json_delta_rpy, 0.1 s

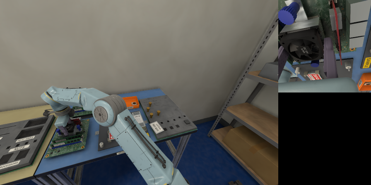R 529 440 58, 0 0 -100, 100 0 0, 63. Camera 26 160 527, 81 -23 -53, -28 -96 0

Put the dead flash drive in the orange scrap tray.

{"arm": {"position": {"x": -0.1, "y": -1.9, "z": 12.6}, "grip": 0.92}}
